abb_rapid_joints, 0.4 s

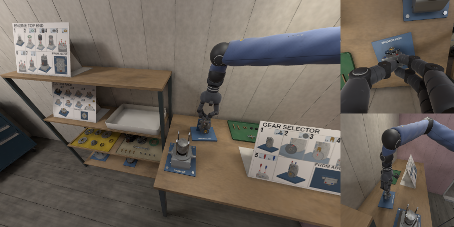R joints 114 25 -108 106 -77 19 84, 728 -47 1001, 0 1 -100, 7 100 1, 0, tips 0 -10 175, 15 10 178, -15 5 176. Torso joints 625. Base. Camera 140 19 1453, 76 21 -62, 27 -96 0
MoveAbsJ [114.1,24.8,-107.6,105.8,-76.9,18.8,83.7], vmax, fine, tool0;
g_MoveTo 0.0;
Set_thumb [0.0,-10.4,175.3];
Set_index [15.2,10.4,178.1];
Set_middle [-15.2,4.7,175.9];
Set_torso [624.5];
Set_base [0.0,0.0,0.0];

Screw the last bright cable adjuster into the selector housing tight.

MoveAbsJ [114.0,25.4,-107.1,106.2,-77.3,18.7,117.9], vmax, fine, tool0;
Set_thumb [0.0,-11.3,174.8];
Set_index [15.2,12.0,178.1];
Set_middle [-15.2,5.7,175.6];
Set_torso [623.4];
Set_base [0.2,0.0,0.0];
